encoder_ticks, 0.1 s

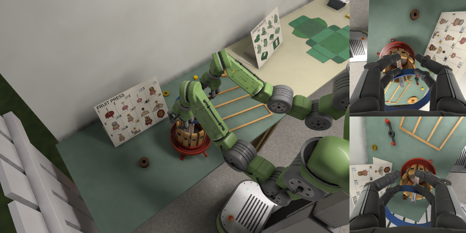R joints -17 11 76 34 121 141 -40, 599 -58 304, 20 -1 -98, -98 0 -20, 29, tips 19 -23 147, 18 23 146, -18 23 146, -18 -23 147. L joints -5 9 67 52 66 -157 -108, 598 159 303, 21 1 -98, 98 0 21, 30, tips 19 23 147, 18 -23 146, -18 -23 146, -18 23 146. Torso joints 778. Base. Camera 242 635 1220, 35 -44 -83, -78 -62 0
1856,2171,2917,2432,3427,3652,1598,29,19,-23,147,18,23,146,-18,23,146,-18,-23,147,1987,2152,2808,2641,2797,264,822,30,19,23,147,18,-23,146,-18,-23,146,-18,23,146,778,0,0,2048

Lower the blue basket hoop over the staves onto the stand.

1853,2166,2924,2434,3427,3658,1599,30,19,-22,147,18,23,147,-18,16,144,-18,-19,145,1984,2146,2818,2642,2803,264,825,30,19,23,147,18,-23,147,-18,-20,146,-18,19,145,779,0,0,2048
